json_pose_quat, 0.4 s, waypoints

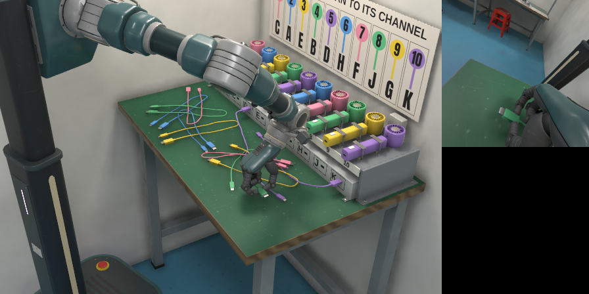R 236 -501 29, -8 -18 -98, -88 47 -2, 2, tips 18 34 106, 20 59 108, 7 44 65, -10 40 59, -21 40 53. Base. Camera -658 -1131 892, 64 54 -55, 65 -76 0
{"arm": {"position": [0.236, -0.501, 0.029], "rotation": [0.081, 0.513, -0.853, 0.058], "gripper": 0.002, "thumb": [0.018, 0.034, 0.106], "index": [0.020, 0.059, 0.108], "middle": [0.007, 0.044, 0.065], "ring": [-0.010, 0.040, 0.059], "little": [-0.021, 0.040, 0.053]}, "base": [0.000, 0.000, 0.000]}

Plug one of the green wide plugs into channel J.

{"arm": {"position": [0.264, -0.508, 0.055], "rotation": [0.072, 0.674, -0.732, 0.071], "gripper": 0.000, "thumb": [0.019, 0.044, 0.101], "index": [0.021, 0.048, 0.101], "middle": [0.007, 0.045, 0.063], "ring": [-0.010, 0.041, 0.057], "little": [-0.021, 0.041, 0.051]}}
